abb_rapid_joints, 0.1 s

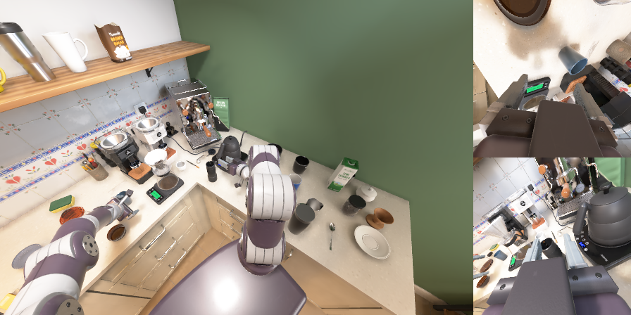R joints 44 16 80 66 -54 -68 33, 504 -383 202, 98 11 -19, 4 -95 -31, 46. L joints -3 34 70 33 63 10 44, 643 123 108, 61 -19 -77, 79 24 57, 94. Torso joints 869. Base. Head -40 46. Camera 5 -53 846, 53 -45 -72, -64 -77 0
T_ROB_R: MoveAbsJ [44.0,15.6,80.5,66.3,-54.4,-68.2,33.1], vmax, fine, tool0;
T_ROB_R: g_MoveTo 45.6;
T_ROB_L: MoveAbsJ [-2.9,33.6,69.9,33.1,62.8,10.1,44.1], vmax, fine, tool0;
T_ROB_L: g_MoveTo 94.0;
Set_torso [868.7];
Set_base [0.0,0.0,0.0];
Set_head [-40.0,46.1];

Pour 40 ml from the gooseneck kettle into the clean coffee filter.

Stop;
